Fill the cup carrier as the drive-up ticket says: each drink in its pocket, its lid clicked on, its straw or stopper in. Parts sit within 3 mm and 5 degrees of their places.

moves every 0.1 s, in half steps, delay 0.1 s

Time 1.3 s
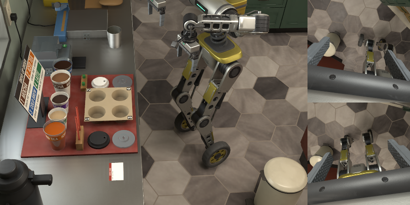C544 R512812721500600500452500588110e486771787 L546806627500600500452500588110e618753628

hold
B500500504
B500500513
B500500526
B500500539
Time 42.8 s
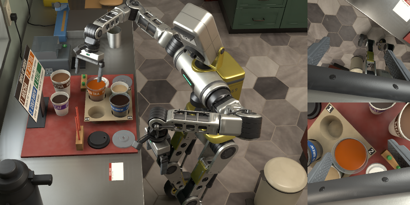C544 R430822620486596474413501550110e480779691 L511806488500600500460500592110e583753483

R407504526524518485500
R407510526524518485500
R411514525522516488500e458486408
R419516523521514490500
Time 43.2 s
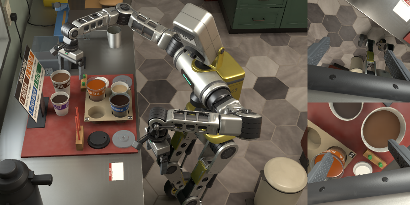C544 R410824625496600491420502561110e470776673 L511806488500600500460500592110e583753483

R440512517517510493500
R463508511511506496500
R481504506506504499500
hold
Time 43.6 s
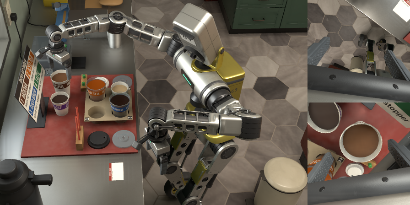C544 R401825627500600500424500565110e465777660 L511806488500600500460500592110e583753483

hold
hold
R498512502
R498524502
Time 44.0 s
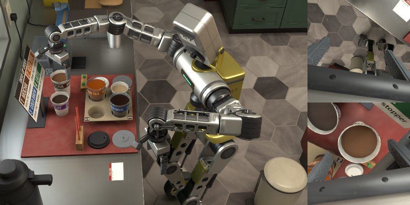C544 R401826628500600500424499565110e465777660 L511806488500600500460500592110e583753483

R498540502
R498546500
R500538500
R500524500
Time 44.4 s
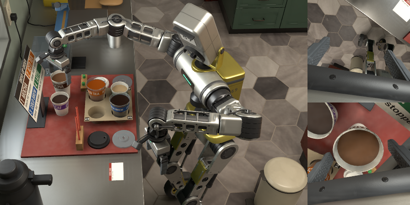C544 R400835628500600500424500565110e465781661 L511806488500600500460500592110e583753483

R500510500
hold
R500500500
R500500500498500500479
hold
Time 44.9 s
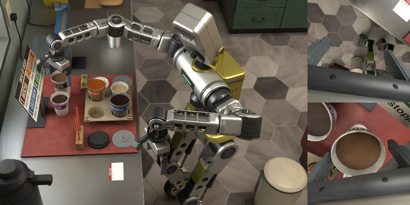C544 R400836628500600500424500565110e464782662 L511806488500600500460500592110e583753483

R500500500500500500500
R500500500500500500495
hold
hold
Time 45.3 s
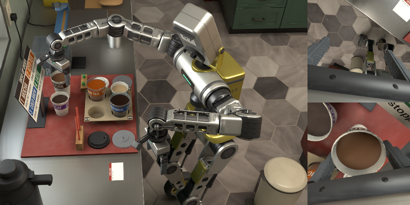C544 R400836628499600500424500565092e465782662 L511806488500600500460500592110e583753483

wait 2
R500490500
R500476500
R500452498
R502432498e503468485
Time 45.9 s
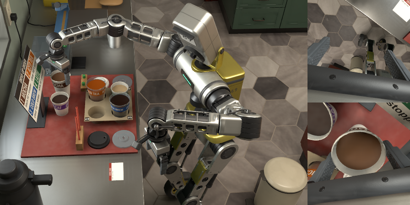C544 R400833628500600500424500565092e465780661 L511806488500600500460500592110e583753483

R504410489e505458475
R508402480e506458468
R518412466e506462468
R528430452e507468472
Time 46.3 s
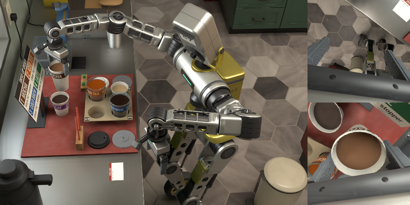C544 R402815625500600499424500565092e466771655 L511806488500600500460500592110e583753483

R539452438e507474482
R550474430e507478493
R560496428e507484505
R568512430e506490511
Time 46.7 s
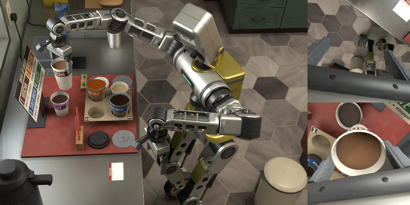C544 R411807611499600500424500565092e468767654 L511806488500600500460500592110e583753483

R576524437e505492515
R579532444
R583538454
R582540462
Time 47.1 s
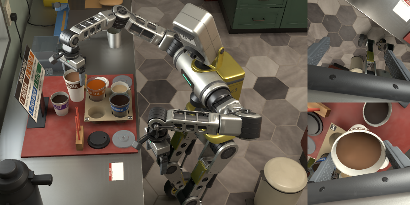C544 R427813598499600500424499565092e469766657 L511806488500600500460500592110e583753483

R574538472
R563530480
R544520488
R527510493
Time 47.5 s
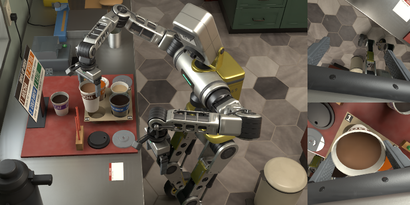C544 R443821592499600500424500565092e469767660 L511806488500600500460500592110e583753483

R512504498
hold
hold
R500496500
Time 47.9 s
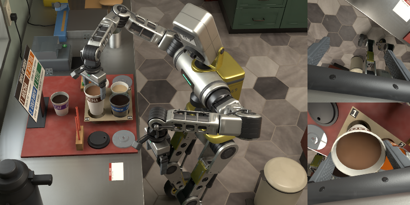C544 R445822591500600500424500565092e469767660 L511806488500600500460500592110e583753483

hold
hold
hold
R500496498
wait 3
R502506502
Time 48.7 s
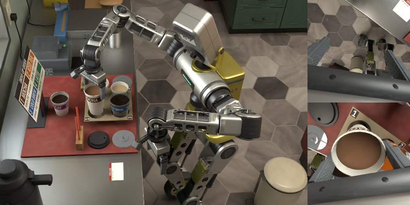C544 R445822591500600500424500565092e469767660 L511806488500600500460500592110e583753483

R502518502e500500500
R500534502
R500544502
R500544502
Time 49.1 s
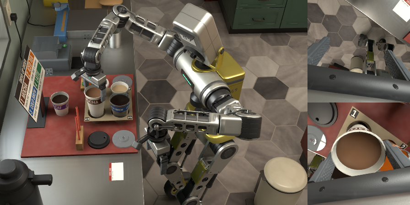C544 R445828591499600500424500565092e468769660 L511806488500600500460500592110e583753483

R500534500
R502522500
R502514500
hold
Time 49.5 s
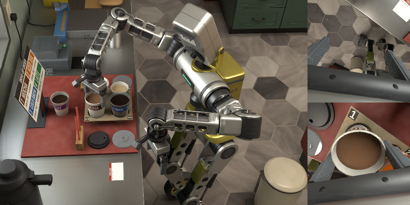C544 R445835591500600500424500565092e467772660 L511806488500600500460500592110e583753483

hold
hold
R500504502500500500518
hold
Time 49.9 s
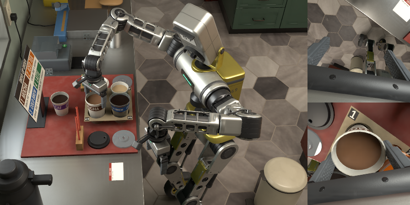C544 R445836592499600500424500565106e467772660 L511806488500600500460500592110e583753483

R500502500
hold
hold
R500500500
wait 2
R500486500
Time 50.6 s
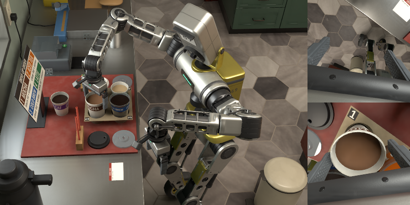C544 R445836592499600500424500565110e467772660 L511806488500600500460500592110e583753483

R500466498
R501440494500504500500e508470490
R503422483500508500500e510462480
R505426462502516500500e509464460
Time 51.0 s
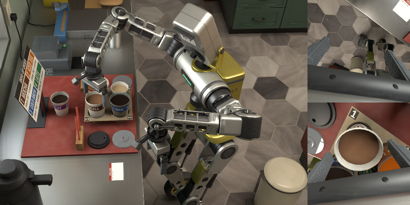C544 R445826591499600500425500567110e468767659 L511806488500600500460500592110e583753483

R509444439502526498485e505472438
R509472419500536500500e504480422
R511498408500542500500e504490412
R512516414500540500500e504500416
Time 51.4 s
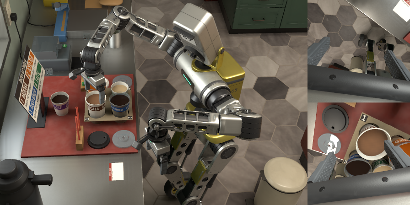C544 R447817576500600500442500581095e469762642 L511806488500600500460500592110e583753483

R509526427500534500500
R506548446500524500500
R505572462500518500500
R502590477498512500500
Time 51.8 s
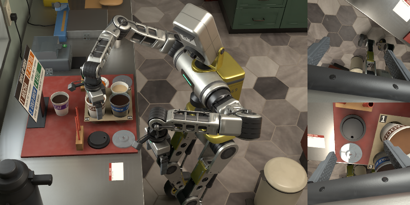C544 R449825562500600501462499592095e469767629 L511806488500600500460500592110e583753483

R501598486498506500500e487538486
R500598492e490536488
R501590496500502500500e490540490
R502568498e493532493
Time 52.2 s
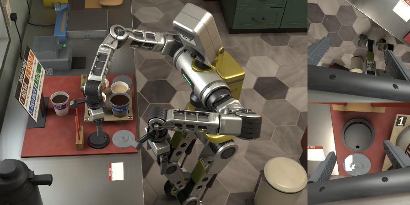C544 R449846559500600501466500594095e466776626 L511806488500600500460500592110e583753483

R500544500
R500518500
hold
R500500500
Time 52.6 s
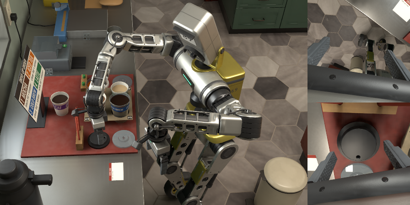C544 R449854559500600501467499594095e466779626 L511806488500600500460500592110e583753483

hold
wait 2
R498514500498500500500
R498528500
R500532500
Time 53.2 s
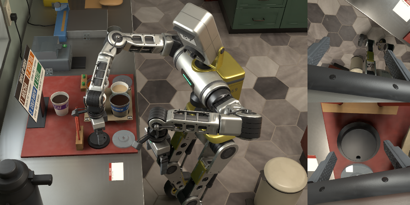C544 R449856559500600500467500594095e465780626 L511806488500600500460500592110e583753483

R500526500
R500514500
hold
hold
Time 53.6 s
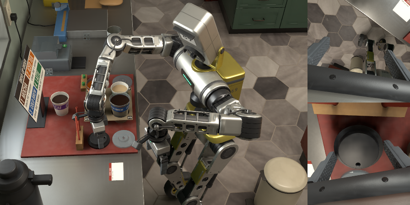C544 R449861559500600500467500594095e465782625 L511806488500600500460500592110e583753483

R500500500500498500481
hold
hold
R500500500500502500495
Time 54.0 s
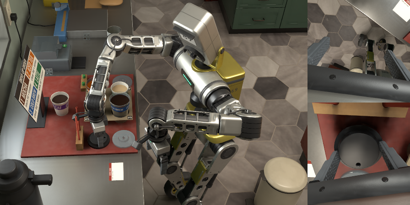C544 R449861559500600500466500594079e465782625 L511806488500600500460500592110e583753483

hold
R500500500500500500500
hold
hold
R500484500
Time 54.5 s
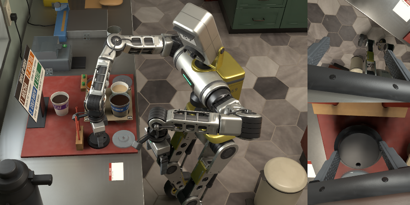C544 R449861559500600500467500594079e465782625 L511806488500600500460500592110e583753483

R500464500
R500434500e507462507
R500410500e512450508
R500396502e514448512
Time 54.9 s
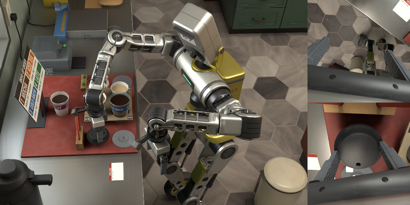C544 R449847559500600500467500594079e467775627 L511806488500600500460500592110e583753483

R500394508
R497400525
R492410546
R487434572e504466566
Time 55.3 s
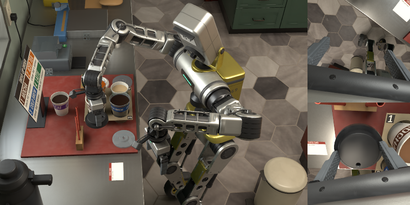C544 R448825564500600499467500594079e469766634 L511806488500600500460500592110e583753483

R483458591e503476583
R480482599e503492589
R481498595e504502585
R485504572
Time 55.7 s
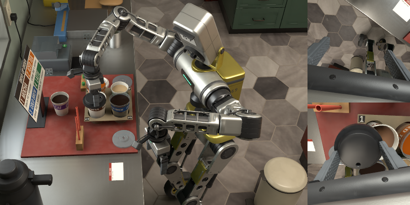C544 R445820585500600499467501594079e470763653 L511806488500600500460500592110e583753483

R490504547
R496504521
R499502506
hold
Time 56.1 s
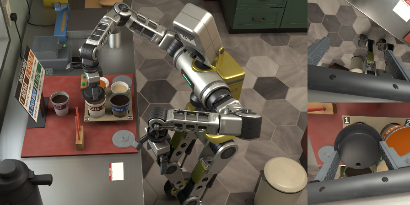C544 R443821591500600500467500594079e470764658 L511806488500600500460500592110e583753483

hold
R504510499
R506520501
R507526503
R507524503
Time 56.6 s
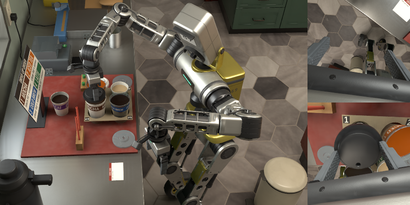C544 R444823591500600500467500594079e469765659 L511806488500600500460500592110e583753483

R504522501
R502520502
R500520500
R500522500
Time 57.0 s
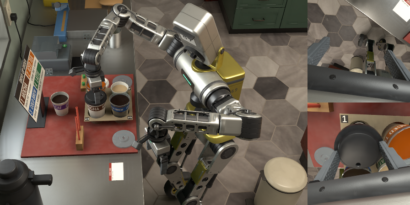C544 R445828591500600500467500594079e469767659 L511806488500600500460500592110e583753483

R500530500
R498536500
R500536500
hold
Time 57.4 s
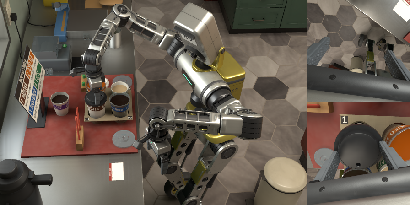C544 R445828591499600499467500594079e469767659 L511806488500600500460500592110e583753483

R500526500e500502498
R500518500
R500510500
R500504500
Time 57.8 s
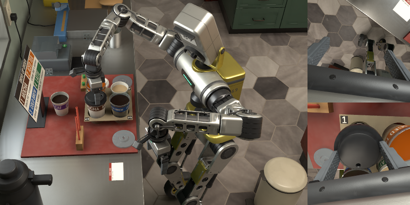C544 R445828591499600500467500594079e469766659 L511806488500600500460500592110e583753483

R500502500
hold
hold
R500502500500498500515
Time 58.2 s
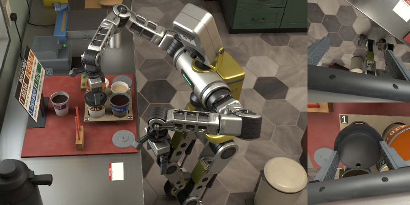C544 R445828591500600500467500594079e469766659 L511806488500600500460500592110e583753483

hold
R500502500500500500500
hold
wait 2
R500488500
